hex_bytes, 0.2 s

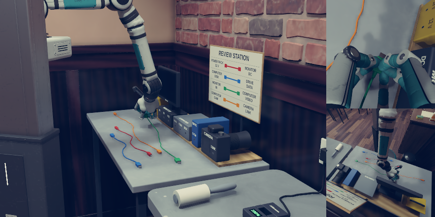R -89 490 1823, -15 73 66, 98 21 -1, 13, tips 0 -14 139, 7 -3 136, 8 10 139, -4 16 140, -15 -13 141. Base. Camera 550, 0 24 97, 100 1 0

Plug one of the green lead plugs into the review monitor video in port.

80783B80B70484F925FFF800800800800800800800800800800800800800800800800800800
